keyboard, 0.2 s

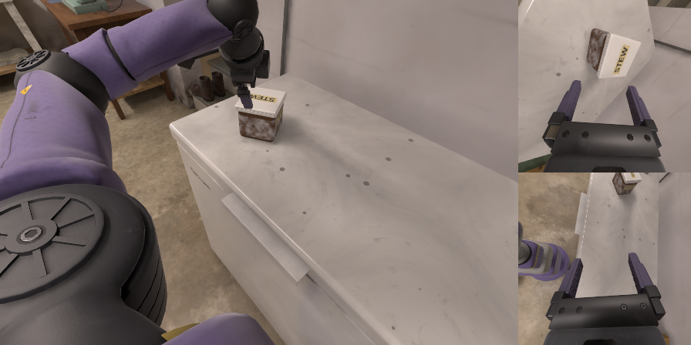R 220 114 64, -37 65 66, 54 -42 72, 68. L -18 238 455, 8 84 53, 13 -54 83, 68. Camera 431, 0 74 68, 100 0 0

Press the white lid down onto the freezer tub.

esc
